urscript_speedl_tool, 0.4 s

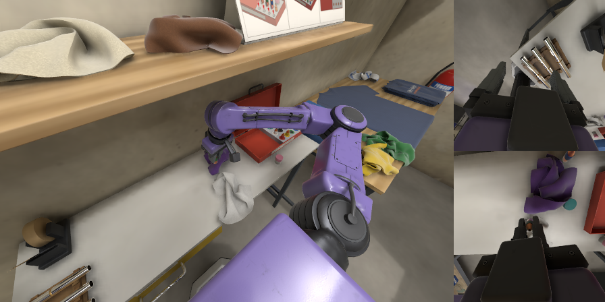R -46 435 362, -17 97 16, 72 1 70, 16. L -465 432 -102, 1 100 0, 21 0 98, 94. Base. Head -38 48. Camera 554, 0 74 67, 100 0 0

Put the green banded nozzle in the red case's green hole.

speedl(in_tool([-0.033, 0.222, -0.012, -0.03, -0.01, 0.11]), a=5) # right
rq_move(255) # right
speedl(in_tool([0.000, 0.000, 0.000, 0.00, 0.00, 0.00]), a=5) # left
rq_move(0) # left
set_base([0.000, 0.000, 0.000])
set_head([0.00, 0.00])
